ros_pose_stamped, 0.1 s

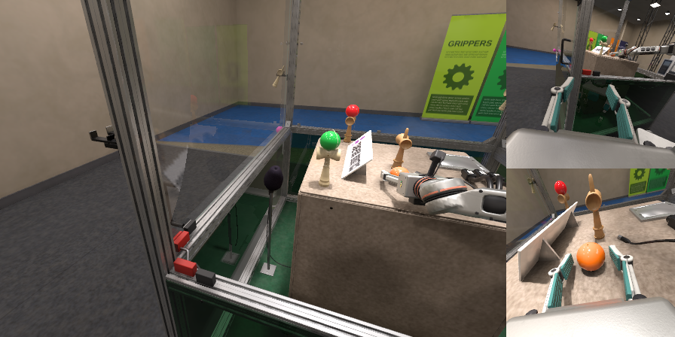R 621 -771 956, 77 -58 -28, -60 -80 0, 82. L 509 243 904, 38 -93 0, -93 -38 0, 75. Camera 185 -39 1314, 82 -38 -43, -42 -91 0
right_pose: {position: {x: 0.6206, y: -0.7707, z: 0.9562}, orientation: {x: 0.758, y: -0.254, z: 0.570, w: 0.191}}
right_gripper: {position: 0.0820}
left_pose: {position: {x: 0.5094, y: 0.2434, z: 0.9037}, orientation: {x: 0.588, y: -0.396, z: 0.586, w: 0.392}}
left_gripper: {position: 0.0746}

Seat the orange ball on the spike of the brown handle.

right_pose: {position: {x: 0.6293, y: -0.7780, z: 0.9528}, orientation: {x: 0.758, y: -0.254, z: 0.570, w: 0.191}}
left_pose: {position: {x: 0.5093, y: 0.2433, z: 0.9039}, orientation: {x: 0.587, y: -0.396, z: 0.587, w: 0.392}}
